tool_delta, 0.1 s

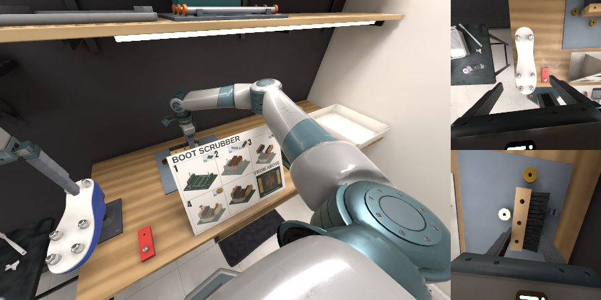R -181 546 582, 1 100 0, -47 1 88, 68. L -399 299 144, 0 100 0, 82 0 57, 128. Base. Camera 588, 0 69 72, 100 0 0

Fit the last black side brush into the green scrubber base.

R476493447500501508490 L500500500500500500500 B500500500
